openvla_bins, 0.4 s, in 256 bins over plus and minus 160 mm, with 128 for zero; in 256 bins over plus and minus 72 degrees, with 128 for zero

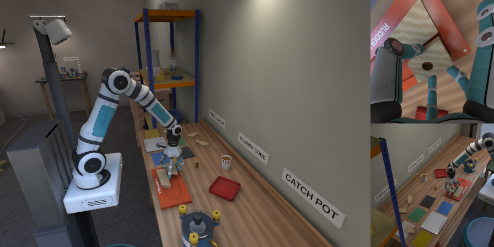R -79 257 1206, -7 92 38, 97 -3 25, 57, tips 0 -37 146, 98 -32 140, 22 30 146, -21 29 146, -98 -31 140. Base. Camera 780, -1 -92 -40

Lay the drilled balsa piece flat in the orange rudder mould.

128 131 129 128 128 128 68 128 128 128 128 128 128 128 128 128 128 128 128 128 128 128 128 128 128
